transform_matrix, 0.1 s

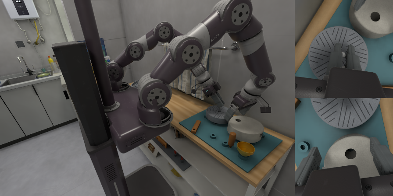R 454 -283 105, 5 31 -95, 99 -17 -1, 91. L 486 -186 112, 21 -57 -80, -94 -34 0, 11. Base. Camera -171 -569 529, 43 78 -45, 85 -52 -11
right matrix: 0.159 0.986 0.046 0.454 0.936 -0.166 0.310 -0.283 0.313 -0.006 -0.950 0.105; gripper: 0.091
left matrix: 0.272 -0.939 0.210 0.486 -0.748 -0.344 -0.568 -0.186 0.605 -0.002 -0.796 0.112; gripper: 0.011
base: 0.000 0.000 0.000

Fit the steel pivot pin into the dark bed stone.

right matrix: 0.159 0.986 0.046 0.454 0.936 -0.165 0.310 -0.283 0.313 -0.006 -0.950 0.105
left matrix: 0.274 -0.937 0.215 0.490 -0.745 -0.348 -0.569 -0.186 0.609 -0.004 -0.793 0.110; gripper: 0.000
